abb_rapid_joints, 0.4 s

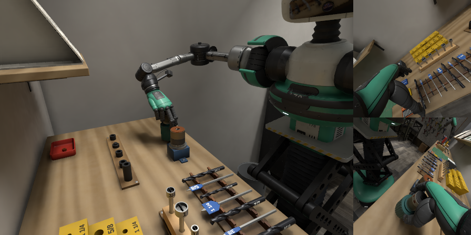R joints 114 74 -114 95 132 -80 -79, 420 -307 935, -13 -1 -99, -10 99 0, 53, tips 15 12 124, 24 80 125, 6 80 126, -10 41 57, -22 41 52. L joints 59 105 -25 133 94 -73 37, 392 324 1103, 0 0 -100, -100 0 0, 96, tips 15 12 123, 21 -106 124, 4 -106 125, -13 -107 122, -28 -104 102. Torso joints 236. Base. Camera 711 364 1247, -41 -84 -37, -89 45 -2
T_ROB_R: MoveAbsJ [114.4,73.6,-114.2,95.4,132.2,-80.2,-79.4], vmax, fine, tool0;
T_ROB_R: g_MoveTo 53.2;
T_ROB_R: Set_thumb [15.1,11.7,124.5];
T_ROB_R: Set_index [24.1,79.6,125.4];
T_ROB_R: Set_middle [5.7,80.1,125.6];
T_ROB_R: Set_ring [-9.7,41.2,57.1];
T_ROB_R: Set_little [-21.7,41.0,52.0];
T_ROB_L: MoveAbsJ [59.0,105.0,-25.3,133.1,93.8,-72.6,37.4], vmax, fine, tool0;
T_ROB_L: g_MoveTo 96.0;
T_ROB_L: Set_thumb [15.0,12.0,123.1];
T_ROB_L: Set_index [21.1,-105.7,124.2];
T_ROB_L: Set_middle [4.0,-106.2,125.3];
T_ROB_L: Set_ring [-12.6,-106.9,121.5];
T_ROB_L: Set_little [-28.2,-104.4,102.2];
Set_torso [236.0];
Set_base [0.0,0.0,0.0];

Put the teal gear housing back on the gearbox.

T_ROB_R: MoveAbsJ [120.5,65.5,-112.4,91.2,136.7,-93.1,-85.0], vmax, fine, tool0;
T_ROB_R: g_MoveTo 38.2;
T_ROB_R: Set_thumb [16.3,41.7,118.5];
T_ROB_R: Set_index [22.8,64.9,123.3];
T_ROB_R: Set_middle [5.4,64.3,121.9];
T_ROB_R: Set_ring [-10.7,43.5,55.3];
T_ROB_R: Set_little [-21.6,41.6,50.7];
T_ROB_L: MoveAbsJ [59.1,105.1,-25.3,133.1,93.9,-72.6,37.3], vmax, fine, tool0;
Set_base [0.1,0.0,0.0];
